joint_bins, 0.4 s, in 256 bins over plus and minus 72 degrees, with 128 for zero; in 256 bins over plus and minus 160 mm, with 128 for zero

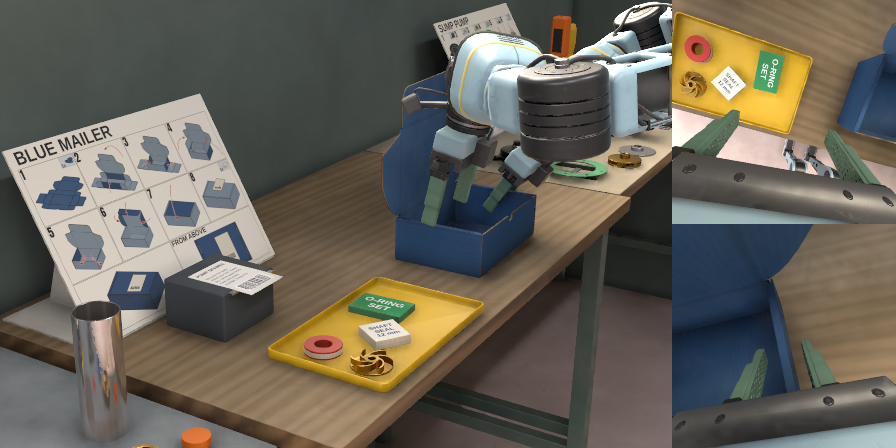R joints 96 21 -106 103 37 -74 97, 510 -53 834, 54 1 -84, 0 -100 -1, 44. L joints 98 71 -84 125 73 -82 59, 428 326 952, 21 2 -98, 7 -100 0, 108. Torso joints 458. Base. Camera -187 1602 1436, 50 -79 -34, -85 -53 0

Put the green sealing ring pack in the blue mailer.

137 141 150 134 169 124 126 102 131 141 132 103 147 124 82 249 128 128 128 128
